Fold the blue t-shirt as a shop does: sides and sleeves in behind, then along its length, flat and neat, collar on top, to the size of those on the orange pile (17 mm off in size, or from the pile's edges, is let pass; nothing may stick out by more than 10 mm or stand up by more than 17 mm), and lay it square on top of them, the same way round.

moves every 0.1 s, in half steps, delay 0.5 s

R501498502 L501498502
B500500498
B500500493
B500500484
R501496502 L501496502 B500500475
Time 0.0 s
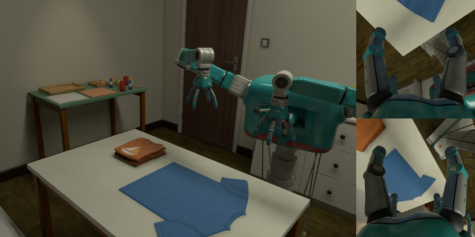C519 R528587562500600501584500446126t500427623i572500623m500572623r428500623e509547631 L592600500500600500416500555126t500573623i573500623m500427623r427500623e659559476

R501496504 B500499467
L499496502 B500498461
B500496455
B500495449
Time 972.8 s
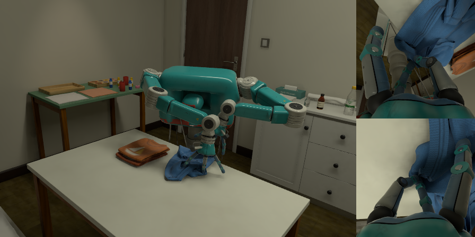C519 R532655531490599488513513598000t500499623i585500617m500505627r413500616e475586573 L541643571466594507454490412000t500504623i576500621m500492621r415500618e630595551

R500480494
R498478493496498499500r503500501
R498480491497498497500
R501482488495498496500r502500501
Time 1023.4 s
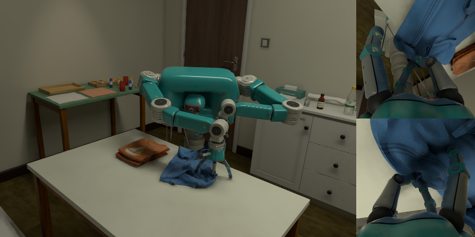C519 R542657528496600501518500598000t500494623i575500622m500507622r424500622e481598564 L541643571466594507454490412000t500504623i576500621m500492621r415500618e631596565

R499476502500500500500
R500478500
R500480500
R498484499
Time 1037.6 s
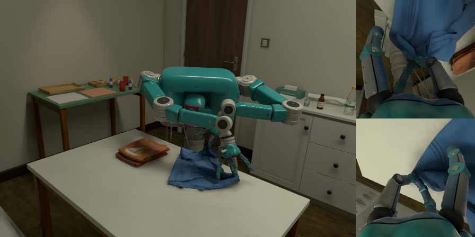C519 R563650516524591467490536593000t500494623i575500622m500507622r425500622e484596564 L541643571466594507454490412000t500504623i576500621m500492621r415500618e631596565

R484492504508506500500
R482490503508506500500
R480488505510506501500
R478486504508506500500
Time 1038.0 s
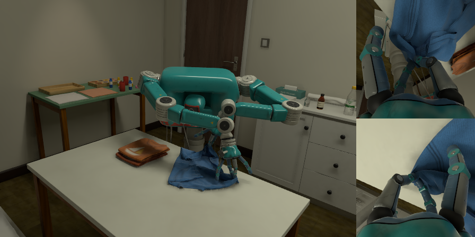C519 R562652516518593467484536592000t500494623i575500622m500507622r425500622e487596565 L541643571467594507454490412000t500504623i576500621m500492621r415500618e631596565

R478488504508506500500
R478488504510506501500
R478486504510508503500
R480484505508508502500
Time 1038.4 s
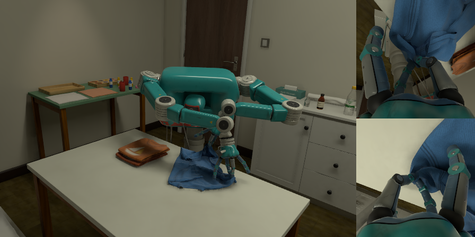C519 R559651517515595471487531594000t500494623i575500622m500507622r425500622e486595564 L541643571466594507454490412000t500504623i576500621m500492621r415500618e631596565

R480484505508508502500
R478484504510508503500
R478484504510508503500
R476484504509508505500
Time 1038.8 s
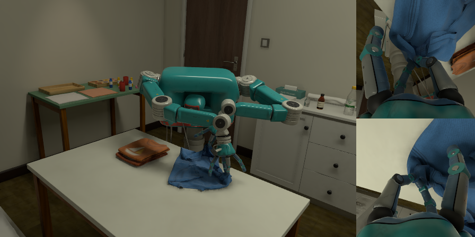C519 R554649518514596478491524597000t500494623i575500622m500507622r425500622e482595563 L541643571466594507454490412000t500504623i576500621m500492621r415500618e631596565

R476486504510508503500
R476488504510508503500
R476490506510508503500
R478492506506508502500
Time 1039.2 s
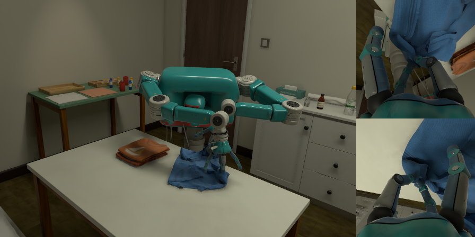C519 R550646519511598483497517598000t500494623i575500622m500507622r425500622e480593562 L541643571466594507454490412000t500504623i576500621m500492621r415500618e631596565

R476496506504508501500
R476496506506506502500
R476494506506506502500
R476496506504506501500
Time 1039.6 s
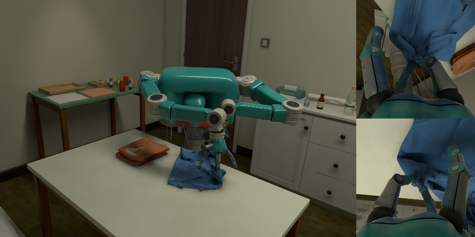C519 R544644519508599490502510600000t500494623i575500622m500507622r425500622e477592561 L541643571466594507454490412000t500504623i576500621m500492621r415500618e631596565

R475496508504506501500
R476496506504506501500
R478496506504506501500
R478498506504506501500
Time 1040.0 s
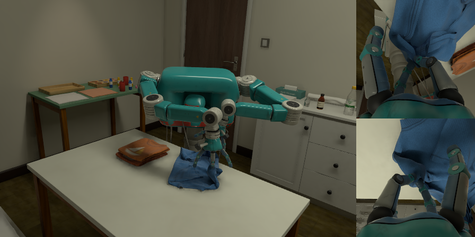C519 R539643520506600494508505600000t500494623i575500622m500507622r425500622e473592560 L541643571466594507454490412000t500504623i576500621m500492621r415500618e631596565

R478500506
R476502506501502498500
R475502508
R477504508
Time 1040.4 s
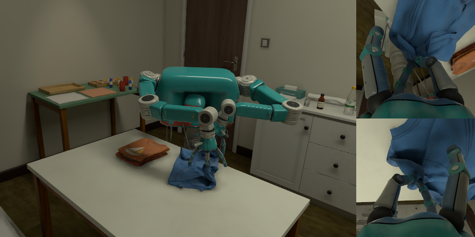C519 R534643521505600497512502599000t500494623i575500622m500507622r425500622e468593560 L541643571466594507454490412000t500504623i576500621m500492621r415500618e631596565

R479506507e475502501
R478508506501502498500e473502501
R479506507
R482506505
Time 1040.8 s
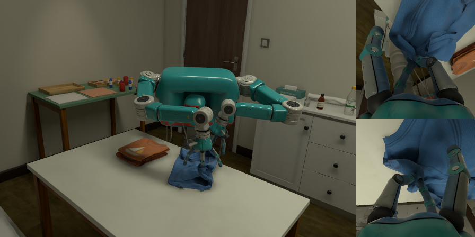C519 R529643522505600498515501599000t500494623i575500622m500507622r425500622e462594559 L541643571466594507454490412000t500504623i576500621m500492621r415500618e631596565

R482508503499500498500
R484508504
R486506504
R491506504
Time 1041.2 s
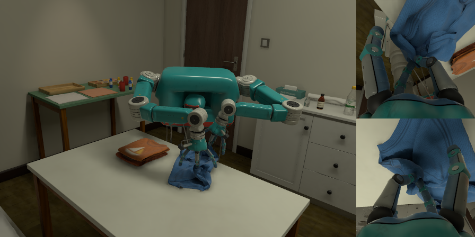C519 R524645523506600498516501599000t500494623i575500622m500507622r425500622e456595559 L541643571466594507454490412000t500504623i576500621m500492621r415500618e631596565

R493506502
R495502503
hold
R499498502
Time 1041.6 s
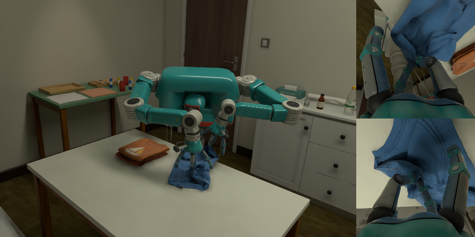C519 R520647524508600498517501599000t500494623i575500622m500507622r425500622e451597560 L541643571466594507454490412000t500504623i576500621m500492621r415500618e631596565

R499498502501500498500
hold
hold
hold
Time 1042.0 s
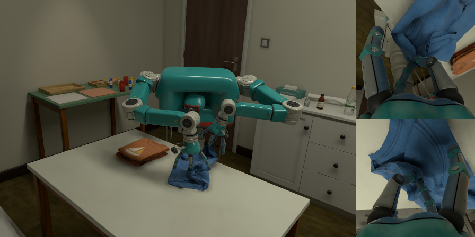C519 R518649524508600498517501599000t500494623i575500622m500507622r425500622e450598560 L541643571466594507454490412000t500504623i576500621m500492621r415500618e631596565

R499498502
R499500502
R498504501
R498506501
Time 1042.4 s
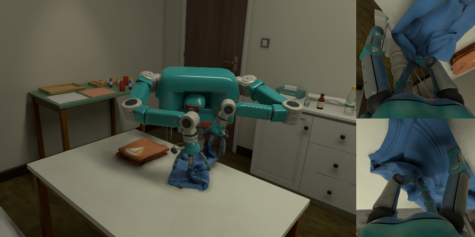C519 R518649524509600498517501599000t500494623i575500622m500507622r425500622e449598561 L541643571466594507454490412000t500504623i576500621m500492621r415500618e631596565

R496506501
R495508503
R497508503
R497506503
R498504501
R498502501
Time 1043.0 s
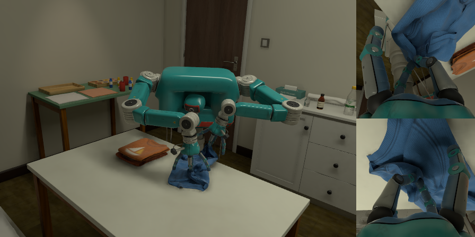C519 R518650524509600498517501599000t500494623i575500622m500507622r425500622e449599561 L541643571466594507454490412000t500504623i576500621m500492621r415500618e631596565

hold
hold
hold
Rt500518487i502500499m500474481r498500499
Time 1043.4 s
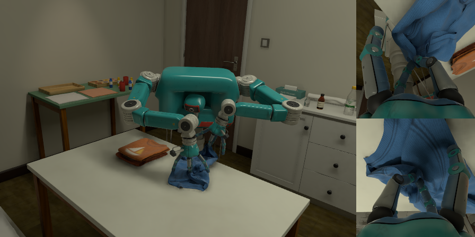C519 R517652524509600498517500599000t500494623i575500622m500507622r425500622e448600561 L541643571466594507454490412000t500504623i576500621m500492621r415500618e631596565

Rt500506494i510500495m500489491r490500495
Rt500491499i514500492m500507499r488500494
Rt500486500i516500490m500514501r485500491
Rt500485501i513500491m500516502r490500493
Rt500491502i509500493m500512503
Rt500497501i505500496m500505501r496500497
Rm500501501r497500497
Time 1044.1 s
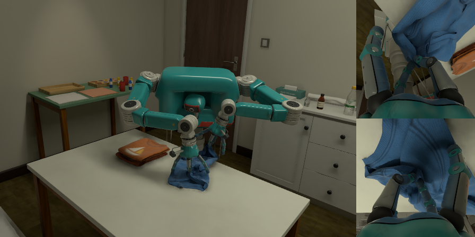C519 R517653524509600498517501599000t500493623i577500621m500507622r422500621e448601561 L541643571466594507454490412000t500504623i576500621m500492621r415500618e631596565

Rt500501500r497500497
Rr497500497
R497496503
R495494503
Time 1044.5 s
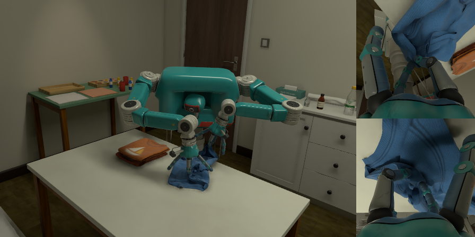C519 R517653524509600498517501599025t500480622i593500611m500519622r409500613e448601561 L541643571466594507454490412000t500504623i576500621m500492621r415500618e631596565

R495494503
R495492503
R493488504
R493484504
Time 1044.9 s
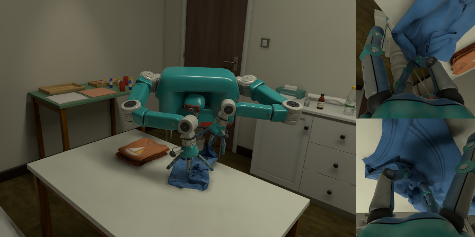C519 R517653524509600498517501599029t500479623i596500609m500521623r406500610e448601561 L541643571466594507454490412000t500504623i576500621m500492621r415500618e631596565

R495480503
R496474501
R499470502500498500500
R503470503500496500500
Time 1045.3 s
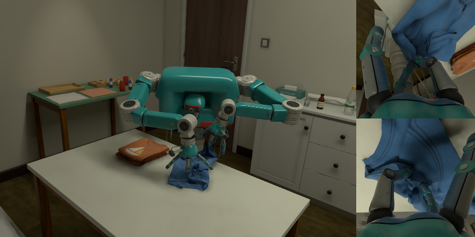C519 R515652524509600498517501599028t500479623i596500609m500521624r404500608e447600561 L541643571466594507454490412000t500504623i576500621m500492621r415500618e631596565

R505472504500494500500
R507472504498494501500
R509474505498494501500
R513476506499494502500
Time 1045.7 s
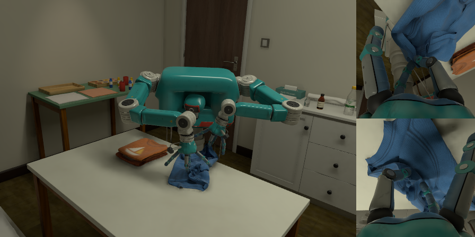C519 R514648525508600498517501599028t500479623i596500609m500521624r404500608e445598561 L541643571466594507454490412000t500504623i576500621m500492621r415500618e631596565

R513478506499496502500
R513480506499496502500
R513484506499494502500
R515486506499490502500
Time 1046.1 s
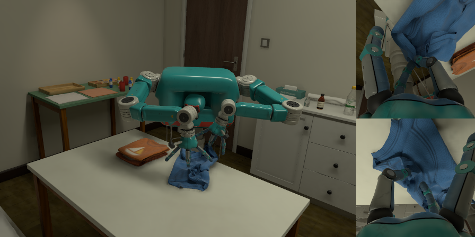C519 R515642525508600497513501599028t500479623i596500609m500521624r404500608e446595560 L541643571466594507454490412000t500504623i576500621m500492621r415500618e631596565

R519488507498488501500
R520488510498490501500
R522488510499490502500
R524490511499490502500
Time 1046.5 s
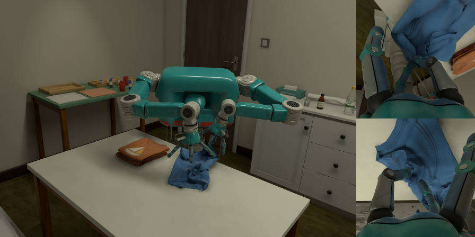C519 R518638526507600497509502600028t500479623i596500609m500521624r404500608e449593560 L541643571466594507454490412000t500504623i576500621m500492621r415500618e631596565

R528490512498488501500
R528492512498488501500
R530494512499490502500
R532494513499490502500
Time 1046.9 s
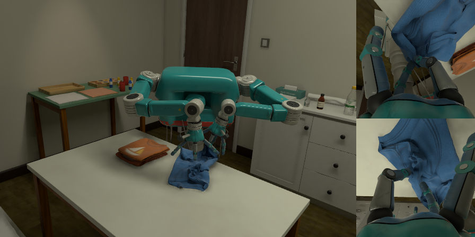C519 R522636527506600497501503600028t500479623i596500609m500521624r404500608e452591559 L541643571466594507454490412000t500504623i576500621m500492621r415500618e631596565

R526494511498492501500
R512496508
hold
hold
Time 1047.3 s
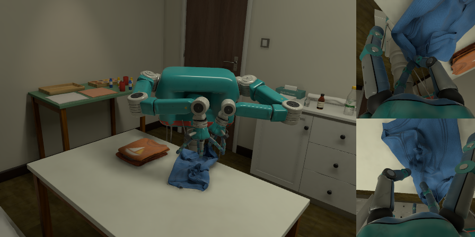C519 R527634530505600496492504600028t500479623i596500609m500521624r404500608e457590558 L541643571467594507454490412000t500504623i576500621m500492621r415500618e631596565

R498498499502496501500
R494500498501492502500
R493502496501488502500
R490504493501484502500
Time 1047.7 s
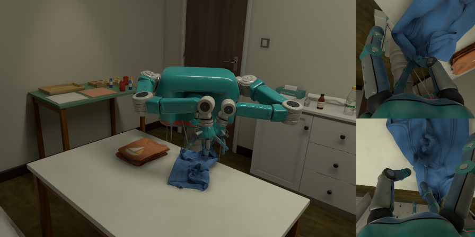C519 R532634532504600496487505599028t500479623i596500609m500521624r404500608e462589558 L541643571466594507454490412000t500504623i576500621m500492621r415500618e631596565

R488506492501480502500
R488508492503476503500
R490510493503474503500
R490512493503472505500
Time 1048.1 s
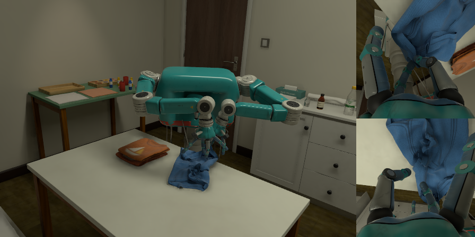C519 R532634531504600497484504599028t500479623i596500609m500521624r404500608e462589558 L541643571466594507454490412000t500504623i576500621m500492621r415500618e631596565

R489514495503472505500
R489514495503472505500
R491514495503472503500
R495514496503472503500
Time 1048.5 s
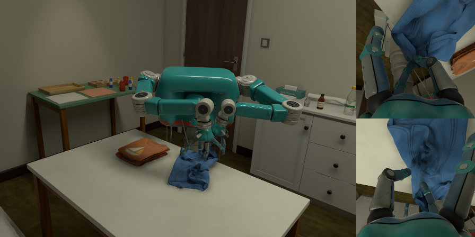C519 R529636529502600499469502595028t500479623i596500609m500521624r404500608e461589558 L541643571466594507454490412000t500504623i576500621m500492621r415500618e631596565

R497516497501476502500
R497518497501482502500
R496520499501486502500
R498520499502486501500
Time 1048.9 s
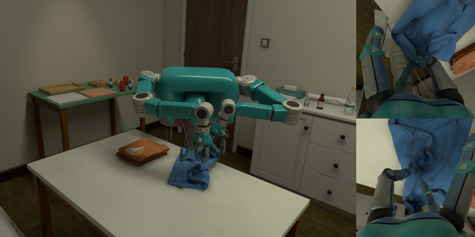C519 R527640528499600501450498586028t500479623i596500609m500521624r404500608e462590559 L541643571466594507454490412000t500504623i576500621m500492621r415500618e631596565

R500520500500488500500
R498518501500492500500
R498516501
R498514501
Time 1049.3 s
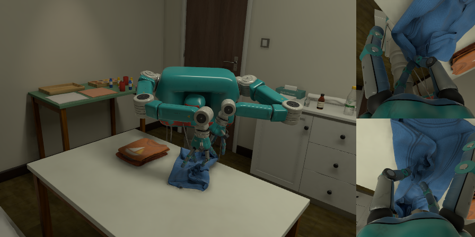C519 R526644527497600503435495576028t500479623i596500609m500521624r404500608e463592559 L541643571466594507454490412000t500504623i576500621m500492621r415500618e631596565

R497512503
R497510503
R498506501
R499502502
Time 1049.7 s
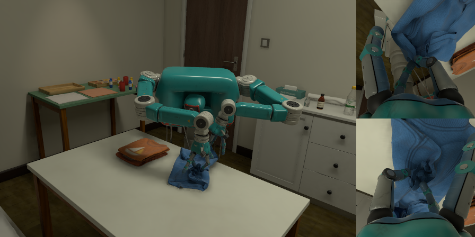C519 R526649527496600504428495570028t500479623i596500609m500521624r404500608e463594559 L541643571466594507454490412000t500504623i576500621m500492621r415500618e631596565

R501500502
hold
R499498502
hold
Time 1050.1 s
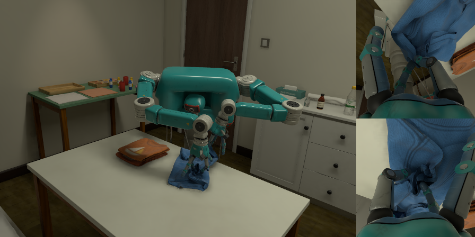C519 R525652527496600504428495570028t500479623i596500609m500521624r404500608e463596560 L541643571466594507454490412000t500504623i576500621m500492621r415500618e631596565

Rt500504500m500495500
R499498502499500502500t500505500m500494500
R499500504501500502500t500505500
R499500504t500505500m500494500
R499500504t500505500m500494500
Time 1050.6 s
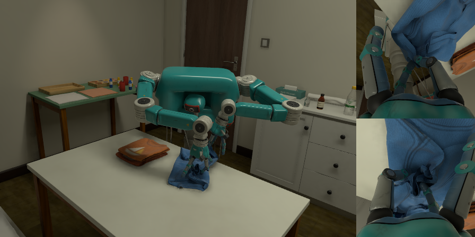C519 R525653527496600504428495570028t500479623i596500609m500521624r404500608e463596560 L541643571466594507454490412000t500504623i576500621m500492621r415500618e631596565

Rt500505500m500494500
R499498502499500502500t500505500m500493499
R499498502t500505500m500493499
R499498502t500505500m500494500
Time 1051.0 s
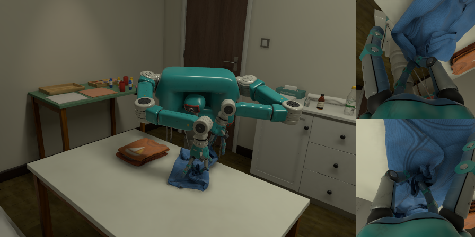C519 R525654527495600504429494570019t500484623i596500609m500516624r404500608e463596560 L541643571466594507454490412000t500504623i576500621m500492621r415500618e631596565

Rt500506500m500494500
Rt500506500m500493502
Rt500507499m500492500
Rt500507498m500491498
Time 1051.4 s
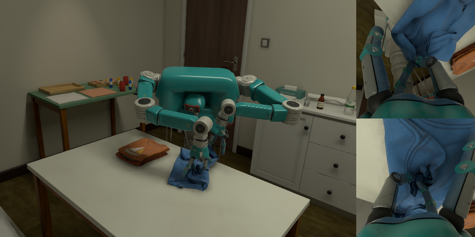C519 R525654527495600505429493570006t500490623i596500609m500510624r404500608e463597560 L541643571466594507454490412000t500504623i576500621m500492621r415500618e631596565

Rt500510494i499500501m500483492r501500501
Rt500516489i495500504m500473485r504500504
Rt500521486m500467479r505500504
Ri495500504r505500504
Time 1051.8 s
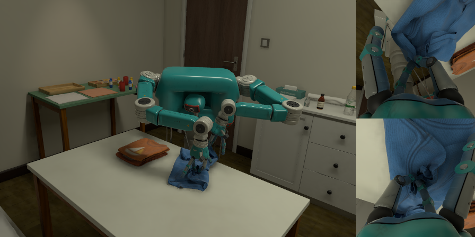C519 R525654527495600504429493570000t500494625i596500609m500507627r404500608e463597560 L541643571466594507454490412000t500504623i576500621m500492621r415500618e631596565

Ri495500504r505500504
Rt500519487i495500504r505500504
Ri494500504m500468479r506500504
Ri494500504r506500504
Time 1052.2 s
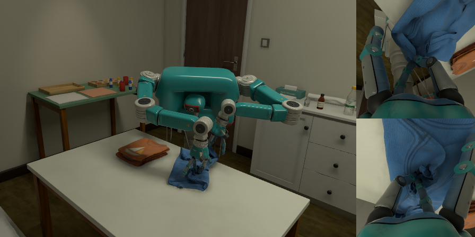C519 R525654527495600504429493570000t500495624i594500611m500505627r405500610e463597560 L541643571466594507454490412000t500504623i576500621m500492621r415500618e631596565

Ri494500504r506500504
Ri494500503r506500503
Ri495500503r506500503
hold
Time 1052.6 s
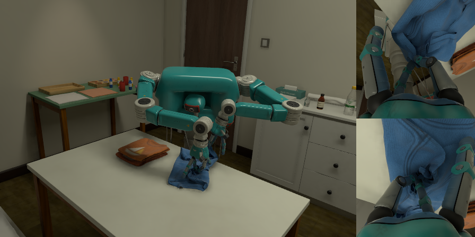C519 R525654527495600504429493570000t500495624i588500615m500505627r411500615e463597560 L541643571466594507454490412000t500504623i576500621m500492621r415500618e631596565

Ri496500502r505500502
Ri498500501
hold
R499494502i499500500r502500501
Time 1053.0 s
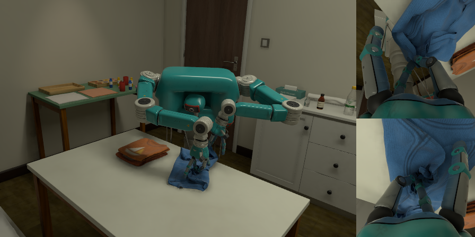C519 R525654527495600504429493570000t500495624i581500619m500505627r418500619e463597560 L541643571466594507454490412000t500504623i576500621m500492621r415500618e631596565

R499492502501502498500
R499488502i499500500
R498486501498502499500i498500501
R498484501498502499500
R495482503499504498500t500518488
R495480503
